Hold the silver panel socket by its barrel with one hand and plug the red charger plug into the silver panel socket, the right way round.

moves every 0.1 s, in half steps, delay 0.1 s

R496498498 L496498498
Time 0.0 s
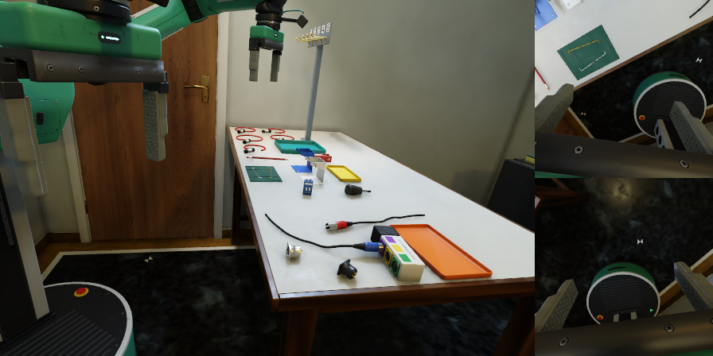C521 R461525316500600500454500411110e375480280 L495505464501600500454500411110e430451531

L496498500
R498498500 L498496502500500498500
R498498500 L501494508
L503494514500502496500
L506494520500502494500e492498505
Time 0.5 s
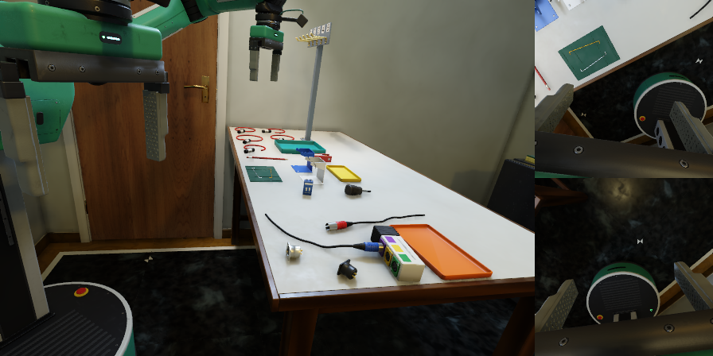C521 R461525316500600500454500411110e375480280 L496505465501600499454500411110e429451532

L506492524500502494500e488496507
L508490527497502492500e487500511
L511492533497502490500e485506517
L511494541499502490500e483510519
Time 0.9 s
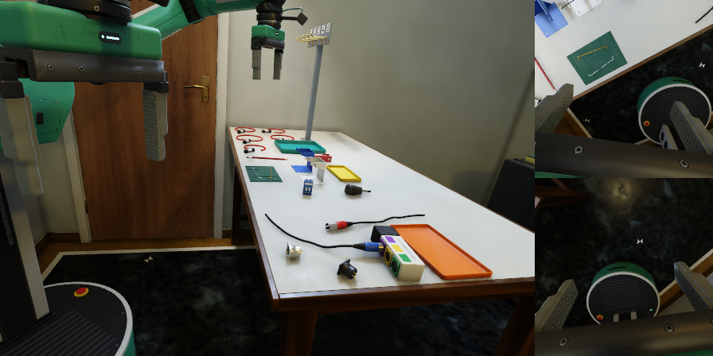C521 R461525316500600500454500411110e375480280 L498504470506600498453501412110e426452535

L514498545497504490500e482514521
L514502549495504490500e480520526
L514506553495504490500e480526530
L514514553493506490500e482534531
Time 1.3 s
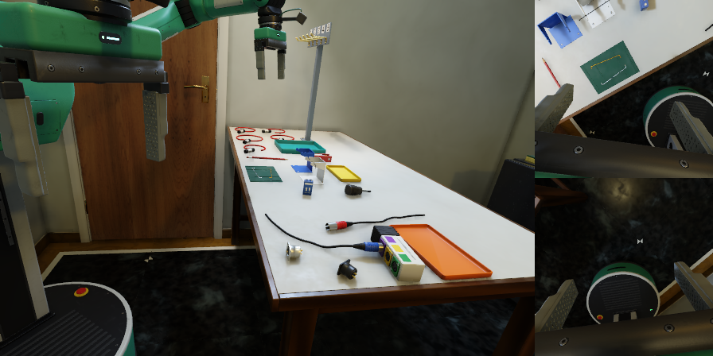C521 R461525316500600500454500411110e375481280 L501503479513599496451502413110e421456541

L514524553493506490500e485544533
L514534549491508491500e487554533
L515544541489510491500e492562531
L517552533489512491500e494568529
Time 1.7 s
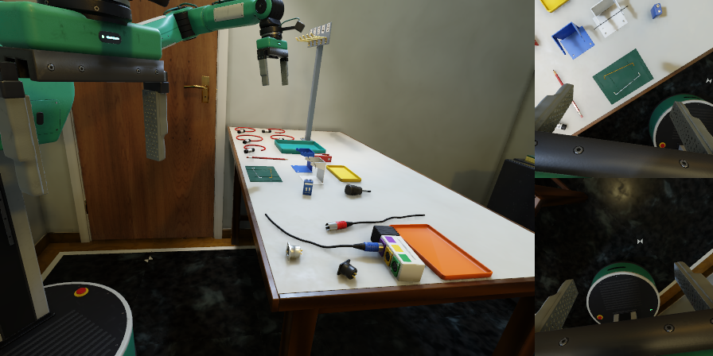C521 R461525316500600500454500411110e375481280 L506509492520597488446500416110e417467550

L518560521489514491500e502572522
L519566507489516493500e509578515
L521568492489518491500e517584509
L524568474491522489500e526586500
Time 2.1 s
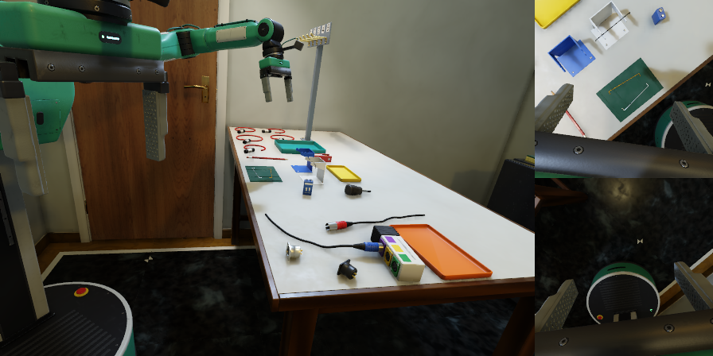C521 R461525316500600500454500411110e375480280 L510521497524595478439497421110e416483555

L525566456493526488500e534588493
L525564440493530488500e541592485
L528558422493532487500e548586474
L527550406495534482500e551576464
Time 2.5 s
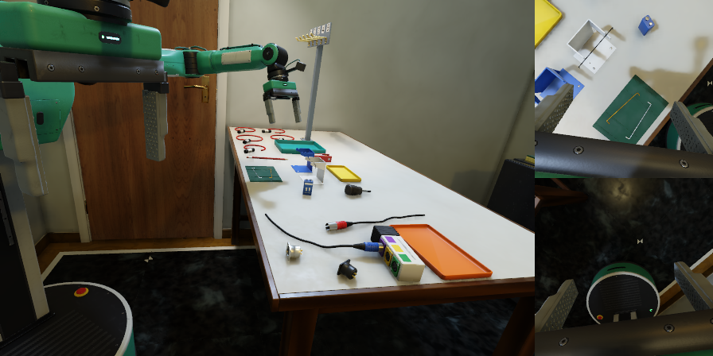C521 R461525316500600500454500411110e375480280 L517538488526590465423498437110e423501554

L527536388496536480500e557564455
L524528376498538480500e564552445
L522516368500540476500e565542439
L517506362502542474500e567528433
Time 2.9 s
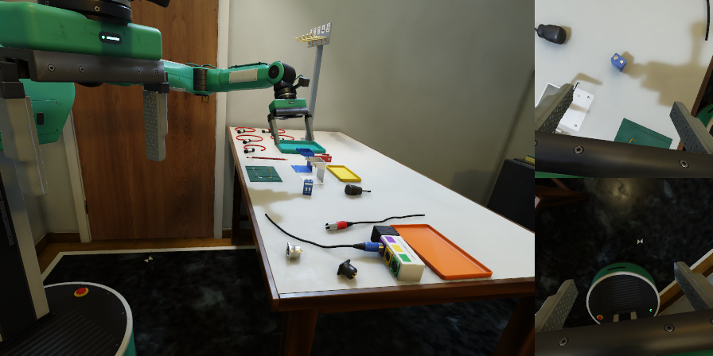C521 R461525316500600500454500411110e375480280 L524548465527585456408508461110e435515544

L513496359504542474500e567520427
L507488359506542473500e566506423
L501486361508544473500e562498421
L496486372512544473500e560486417
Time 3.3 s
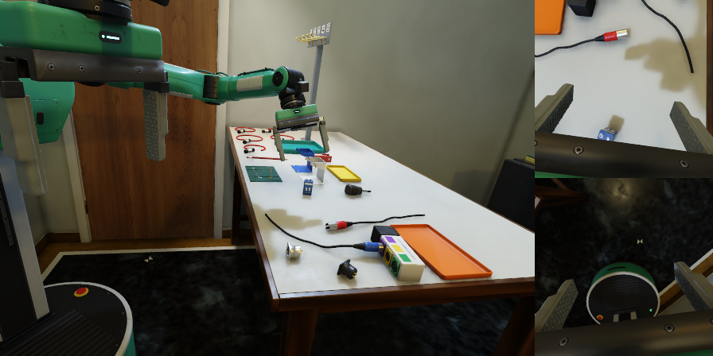C521 R461525316500600500454500411110e375480280 L528549433527582449404528493110e450519528

L493492384518544477500e556476415
L490498398523542480500e552470414
L491506414529542484500e546458414
L493512434533542487500e540454415
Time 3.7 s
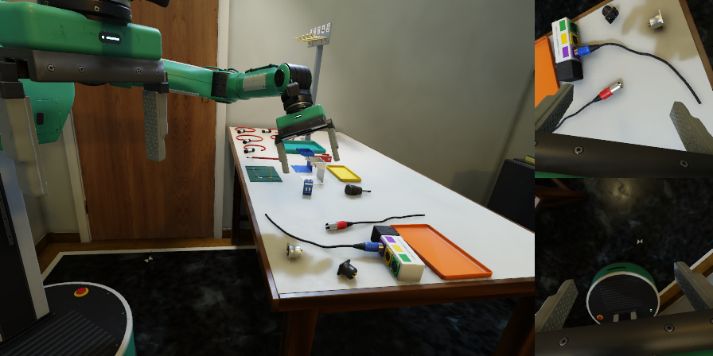C521 R461525316500600500454500411110e375480280 L527547407525584452414542529110e462514510

L496510452535538491500e534450415
L500508468538536493500e528448420
Re504502502 L503500482538532493500e520448424
L507492489536528493500e513450431
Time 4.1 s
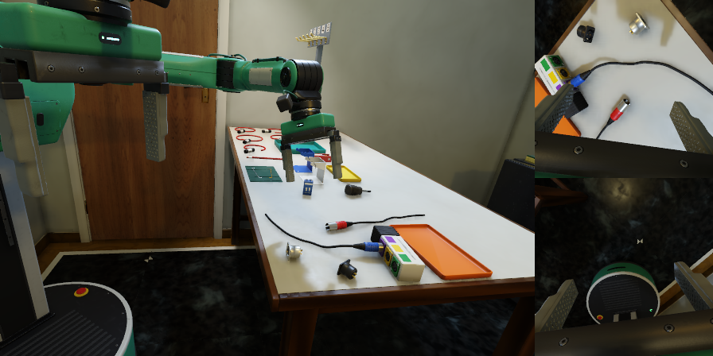C521 R461525316500600500454500411110e375480280 L527550395519593469432535565110e469503492

L510486495534526493500e509448433
L510478501530524494500e505448439
L512474505528520494500e502456446
L512472505524516496500e498462452
